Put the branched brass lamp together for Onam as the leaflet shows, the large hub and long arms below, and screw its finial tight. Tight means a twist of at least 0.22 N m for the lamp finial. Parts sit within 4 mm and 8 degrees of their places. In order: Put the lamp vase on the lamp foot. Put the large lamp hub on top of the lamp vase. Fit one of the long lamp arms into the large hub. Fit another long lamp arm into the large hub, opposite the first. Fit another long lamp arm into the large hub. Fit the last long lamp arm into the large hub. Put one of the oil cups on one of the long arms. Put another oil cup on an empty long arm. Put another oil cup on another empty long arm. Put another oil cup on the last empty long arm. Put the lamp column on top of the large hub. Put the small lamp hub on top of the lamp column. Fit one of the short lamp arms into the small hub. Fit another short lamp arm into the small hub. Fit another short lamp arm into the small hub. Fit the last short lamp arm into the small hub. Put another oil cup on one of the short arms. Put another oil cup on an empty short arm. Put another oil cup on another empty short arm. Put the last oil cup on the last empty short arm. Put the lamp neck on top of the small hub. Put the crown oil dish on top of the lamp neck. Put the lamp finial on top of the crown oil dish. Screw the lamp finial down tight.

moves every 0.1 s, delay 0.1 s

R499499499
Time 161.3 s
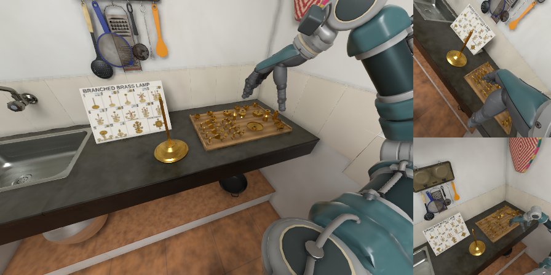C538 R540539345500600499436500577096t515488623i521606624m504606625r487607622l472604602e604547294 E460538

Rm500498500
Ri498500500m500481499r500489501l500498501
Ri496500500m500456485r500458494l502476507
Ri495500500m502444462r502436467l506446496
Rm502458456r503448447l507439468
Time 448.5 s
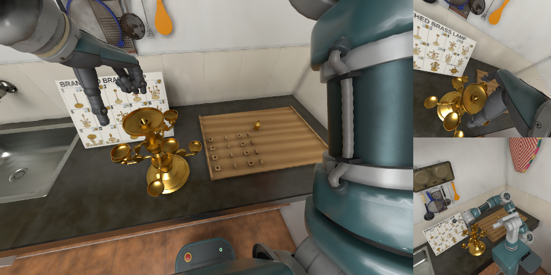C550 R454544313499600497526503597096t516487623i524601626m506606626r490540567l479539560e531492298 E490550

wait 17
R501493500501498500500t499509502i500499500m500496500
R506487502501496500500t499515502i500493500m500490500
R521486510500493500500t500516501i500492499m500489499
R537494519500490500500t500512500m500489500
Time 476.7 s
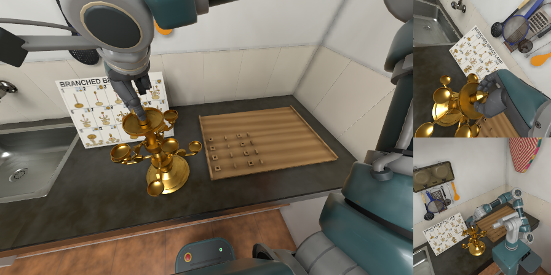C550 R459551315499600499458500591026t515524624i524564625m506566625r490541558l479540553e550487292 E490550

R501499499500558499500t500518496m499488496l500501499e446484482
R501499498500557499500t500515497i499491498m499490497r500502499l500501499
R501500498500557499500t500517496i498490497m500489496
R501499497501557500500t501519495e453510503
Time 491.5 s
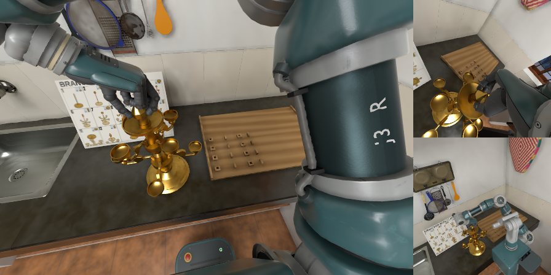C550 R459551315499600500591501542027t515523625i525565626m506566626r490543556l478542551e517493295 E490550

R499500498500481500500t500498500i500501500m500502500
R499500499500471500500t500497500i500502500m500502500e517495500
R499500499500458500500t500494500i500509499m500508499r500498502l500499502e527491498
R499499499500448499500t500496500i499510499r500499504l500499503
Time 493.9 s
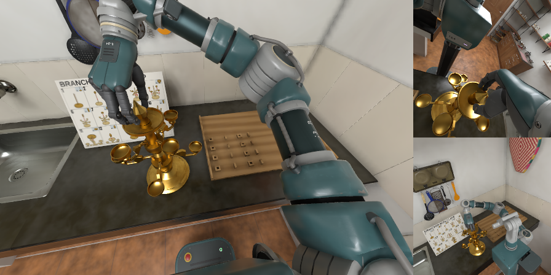C550 R460552314499600499490498401041t515518625i524575625m507575625r490540566l478539559e530533322 E490550

R500500499
hold
hold
hold
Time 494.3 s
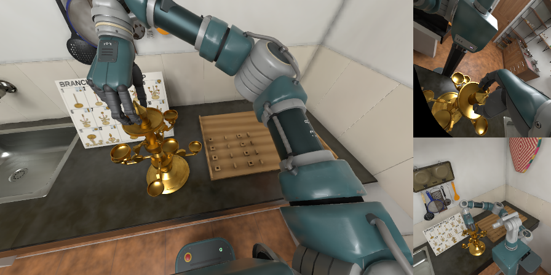C550 R459552314499600498493498400041t515518625i524575625m507575625r490540566l478539559e529533321 E490550

R499500498t500502500i500499500m500498500
R499500498500501500500t500506500i500495500m500495500
R499500498500503500500
R499500498500505500500t500505500i500495500m500495500
R499500498500509500500t500500499i500495500m500495500e509497500
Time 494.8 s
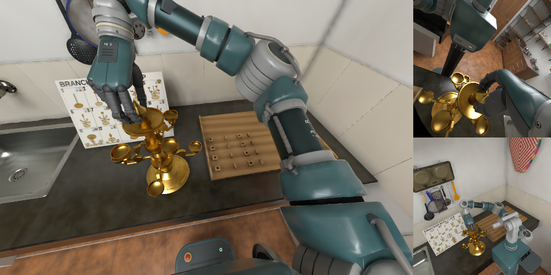C550 R459552314499600498490498401033t515522625i524570625m507570625r490540566l478539559e530533322 E490550

R499500498500514500500i500495500m500495500
R499499498501524500500i500495500m500495500
R499499499501534500500i500495500m500495500
R499499499501545500500i499498500m499500500e542494498
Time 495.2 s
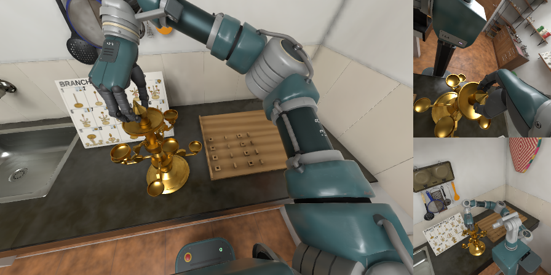C550 R459552314500600499466499406030t515520624i524565625m507566626r490540566l478539559e536532322 E490550

R499500499500553500500t501508499i499498499m500497498r500500499
R499500500500557501500t501516497i498495498m500493497r500500497l501500498e550481488
R498500500501558501500t502521495i498491497m500489495
R498500500501558501500t502518496m499489496r500500497l501501497e537465478
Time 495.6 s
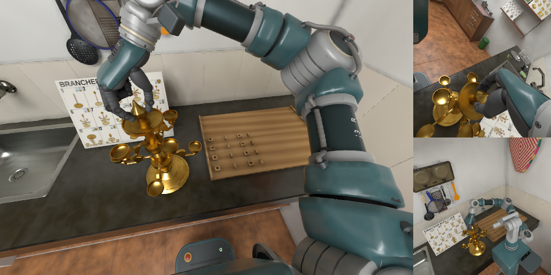C550 R459552314500600499412500453027t515523624i524565625m507566625r490540564l479539558e553528320 E490550

R498500500501558501500r500500497
R499500500500557501500l501500498e515453470
R500500500500556500500r500500497l500500498
R500500500500555500500l500500498
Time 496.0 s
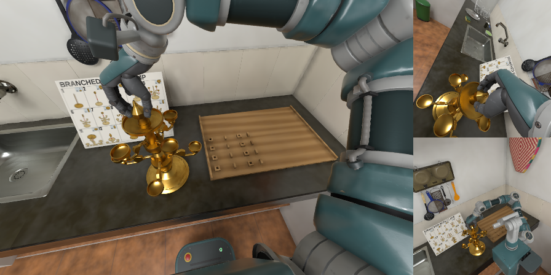C550 R458551315500600499408500539026t515524624i523565625m506566625r490540561l479540555e564507307 E490550

R500500500501555500500e477450466
R501500499501556500500r500501497l500501498
R501500499501557499500e455457465
R501500499501558499500
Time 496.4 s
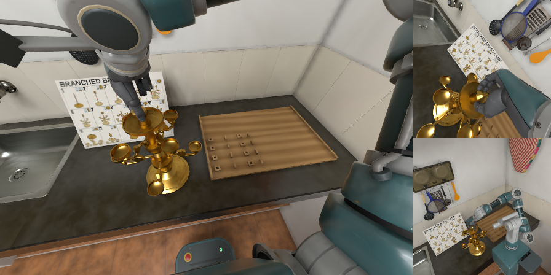C550 R459551315499600499452501588026t515524624i523565625m506566625r490541558l479540553e556492297 E490550

R501500499501558499500t501517496i499490497r499501499l500501498
R501500498501558499500e444490486
R501500498500558499500
R501500498500558499500t500516496r500501499e449508500
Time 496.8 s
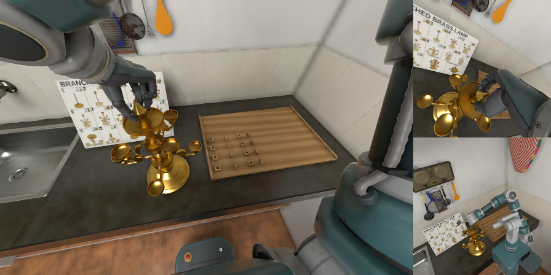C550 R459552315498600499539502592026t515524624i524565625m506566625r490542557l478541551e531482286 E490550

R501499497500557499500e457521517
R500499497500548499500e470529528
R500499497500535499500e481527527
R500499496500520500500
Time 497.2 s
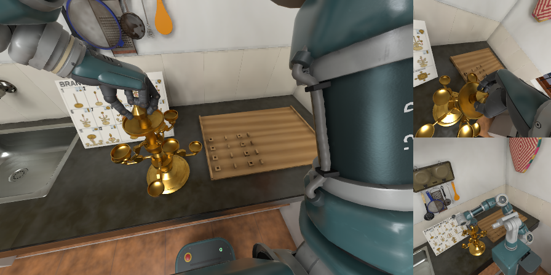C550 R459552315499600499588501548026t515524624i524565625m506566626r490542556l478542551e518491293 E490550

R500499497500508500500
hold
hold
R500500498500500500500
hold
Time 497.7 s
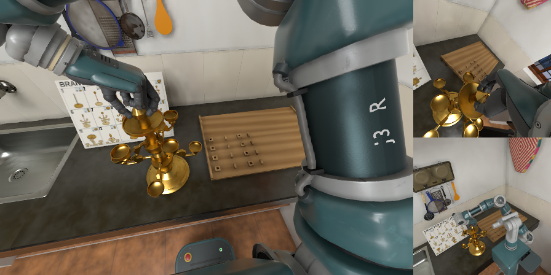C550 R459552315499600500591501541026t515524624i524565625m506566626r490542556l478542551e517493294 E490550

hold
hold
R499499497500498500500t500512497i499493498m500492497e500503504
R499499497500496500500t500503499i500498499m500498499e501506507
R499499497499493500500t500499500i500501500m500501500e503508510
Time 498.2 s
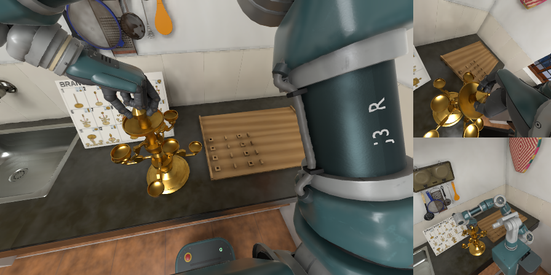C550 R459552315499600500591501541027t515524624i524565625m506566626r490542556l478542551e517494296 E490550

R499499497500489500500t500498500i500501500m500501500
R499500498500480500500t499498500i499501500m500501500
R499500499500470500500t499497500i499501500m500502500e517493498
R499500499500457500500t499495500i499507499m500508499r500499502l500499501e526482488
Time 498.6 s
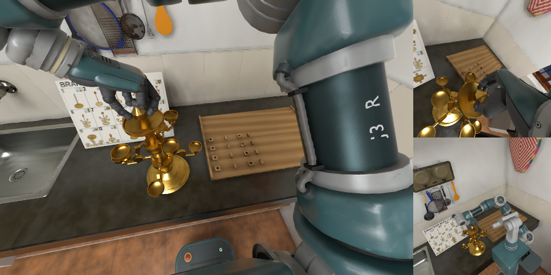C550 R459552315499600499581501559031t515522624i524568626m506568626r490542556l478542551e522494298 E490550

R499500499500448500500t500497500i500508499m500508499r500499504l500499504e537484491
R499499498500442500500i500506500m500505500l501498506
R500500499500441500500m500501500r500499507
R500500500500441500500i500499500m500499500r500499505l500500502
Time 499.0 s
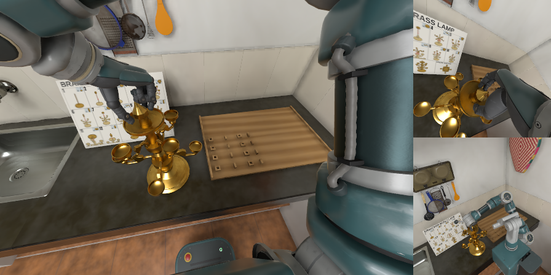C550 R459552315500600499521501598042t515518624i524576625m506576625r490541560l478540555e539492299 E490550

R499500499500441500500i500499500r500499505l500500502
R499499498500441501500r500500502
R499500498500441501500r500500502
R499500498500442501500l500500502
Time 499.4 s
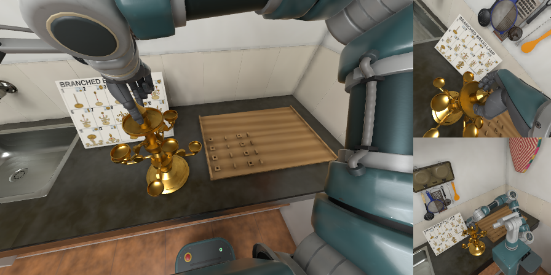C550 R459552315500600499451501587042t515518624i524575625m506575625r490540565l478539558e553502306 E490550

R499500499500444501500
R499500499500444501500l501500501
R499500499499444500500
R499500499499443500500
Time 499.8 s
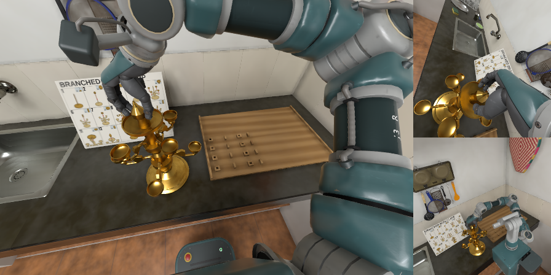C550 R459552315500600500401500517041t515518624i524575625m506575625r490540566l479539559e561525317 E490550

R499500498499442500500
R499500498500441500500
R499500498500441500500e454518510
R499500498500441500500
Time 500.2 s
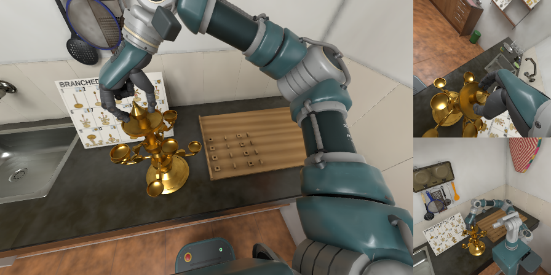C550 R459552314499600500420499440041t515518624i524575625m506575625r490540566l479539559e547537323 E490550

R500500498500441499500e449497500
R500501498500450499500e459484496
R500500498500463499500e472481494
R501499498500480499500
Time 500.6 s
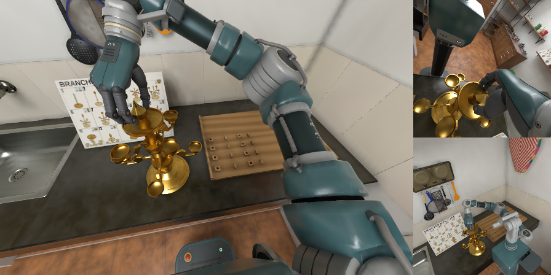C550 R459552314499600499475498403041t515518624i524575625m506575625r490540566l479539559e534535322 E490550

R500500499500492499500
hold
hold
hold
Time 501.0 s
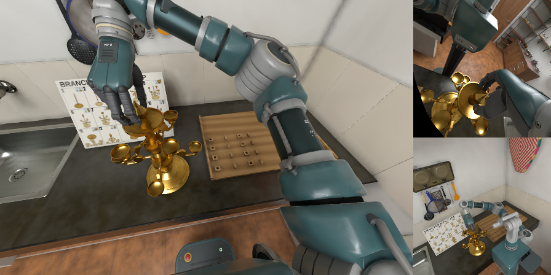C550 R459552314499600498494498400041t515518624i524575625m506575625r490540566l479539559e529533322 E490550

Rt500504500i500496500m500496500
R499500498500502500500i500495500m500495500
R499500498500503500500i500495500m500495500
R500500499500504500500t500500501i500495500m500495500
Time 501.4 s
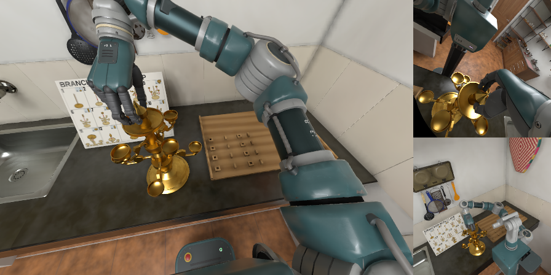C550 R459552314500600498491498400034t515521624i524570625m506570625r490540566l479539559e530533322 E490550

R499499498500508500500t500498500i500495500m500495500
R499499498500513500500i500495500m500495500
R499500498501522500500t500499500i500495500m500495500e521497501
R499500499501531500500i500495500m500495500
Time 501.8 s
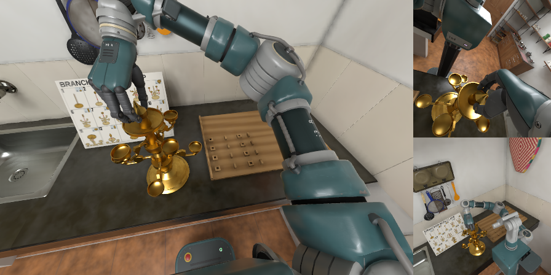C550 R459552314500600499473499404031t515519624i524565625m506565625r490540566l479539559e535533322 E490550

R499500499501541500500t500506499i499498499m500498499
R499500500500548500500t501518496i498493497m500493496r500500497l500500498e544491495
R498500501500551501500t503528492i498488495m499488494
R498499501501552501500t503529491i498485495m499485493r500500497l500500497e543479487
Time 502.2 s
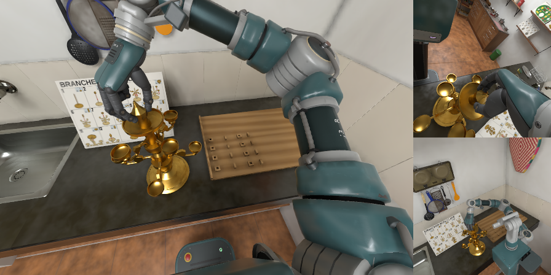C550 R459552314500600499422500437026t515523624i524564625m506565625r490540564l479539558e551529320 E490550

R498499500501552501500t503529491i498484495m499484493r500500497
R498499500501552500500r500500497l501501498e531466479
R499499500501552500500r500500497l501501498
R499499500501551500500r500500497l501501498
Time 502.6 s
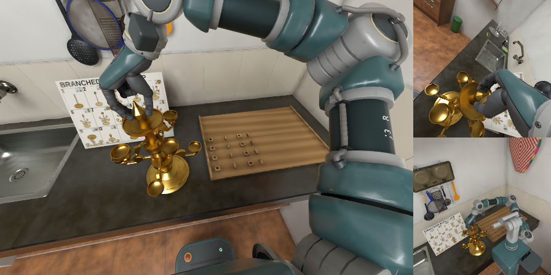C550 R458552315501600499400501495025t515523624i524563625m505564625r490540561l479540555e561521315 E490550

R500499500501546501500e504459474
R500499500501539501500r500501497l500500498
R500499500501535500500
R500499500501533500500l500500498e485469479
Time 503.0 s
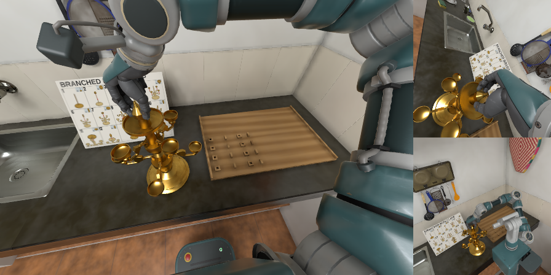C550 R458552315500600499419500558025t515523624i524563625m505564625r490541558l479541553e562502304 E490550

R500499499501533500500
R501499499500533500500r499501499l500501499
R501499499500532500500
R501499498500532499500e472477481
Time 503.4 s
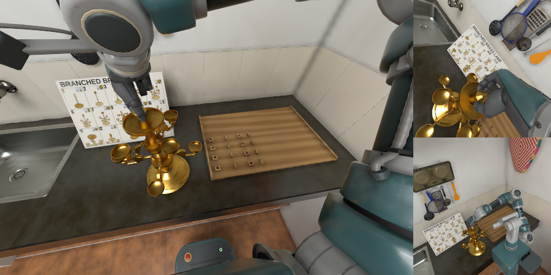C550 R459552316499600499448500585025t515524624i524563625m505564625r490541557l479541551e557493298 E490550

R501499498501533499500t502528491r500501499
R500499498501533499500
R501499498500532500500
R501499498500532500500e468489484
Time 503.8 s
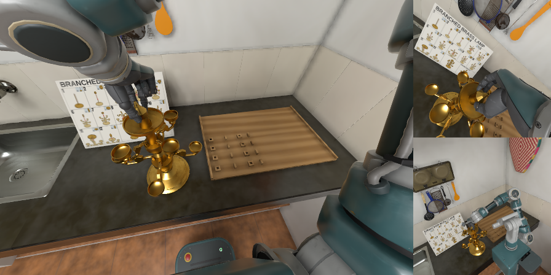C550 R459552315499600500496500600025t515524624i525563625m505565625r490542556l478542551e542484289 E490550

R501500498500532500500
R501499497500533499500e469500497
R501499497500533500500
R500499497500532500500e472505502
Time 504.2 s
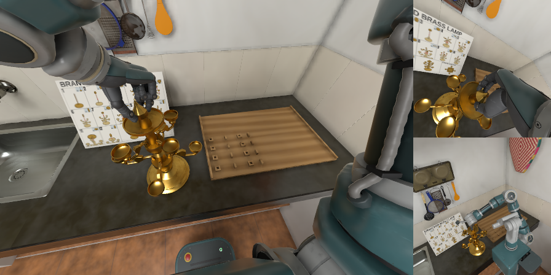C550 R459552315499600500535501594025t514524624i525563625m505565625r490542556l478542551e533482286 E490550

R500499497500532500500e474511509
R500499497499532500500e478520521
R500499496499532500500e481526527
R500499496499530500500e483527527
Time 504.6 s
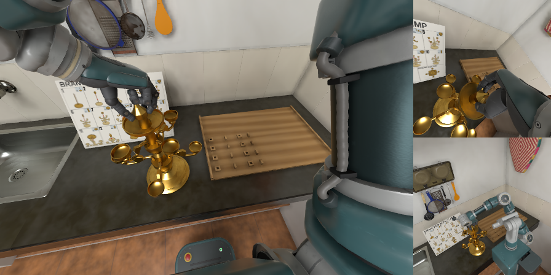C550 R459552315499600500572501569025t512524624i525562625m506565625r490542556l478542551e523486289 E490550

R500499496499520500500t507528491i496485494m500483493r500501499e489519518
Re495509509
Rt510528491
hold
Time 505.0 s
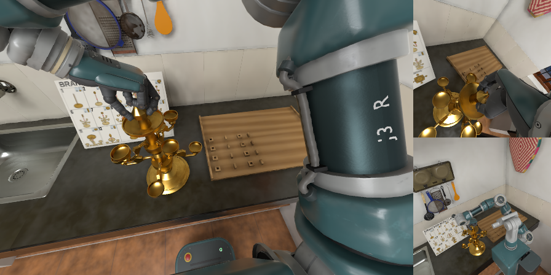C550 R459552315499600500586501551025t510524623i524563625m507566626r490543556l478542551e519493295 E490550

Rt511528491
R500500498500500500500
hold
hold
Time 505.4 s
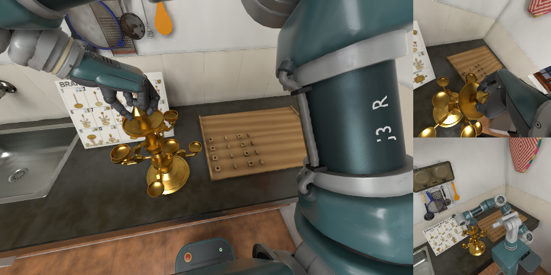C550 R459552315499600501586500551025t511524624i523563625m507566625r490543556l478542551e519493296 E490550

Rt511529491i498484494
R500500499500500500500
hold
Rt512529490
hold
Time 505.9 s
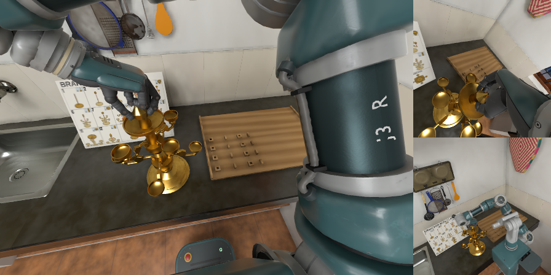C550 R459552316499600501586500551025t512524624i525562625m507565625r490543556l478542551e519493296 E490550

Rt509521494i497489496m499487495
R499499497499500500500t503506499i499497499m500496499
R499499496499498500500t500499500i500501500m500501500
R499499496499495500500t500499500i500501500m500501500
R499499496500490500500t500498500i500501500m500502500
R499499497500482500500t500498500i500502500m500502500e510495498
